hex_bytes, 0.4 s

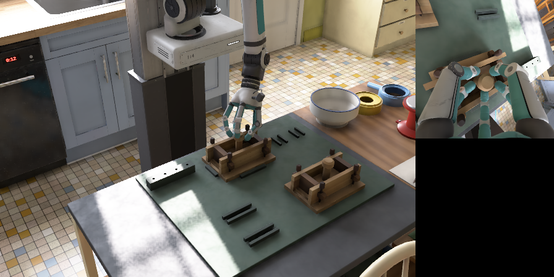R 83 844 1224, -23 77 -59, -80 20 56, 42, tips 0 -29 147, 27 -9 146, 17 23 147, -18 24 146, -27 -8 147. Base. Camera 956, -1 57 82, 100 2 0

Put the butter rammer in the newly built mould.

8267F27D7800800800B3B8007ED80081180080080B81D7FC8058008027EE7F4800800800800
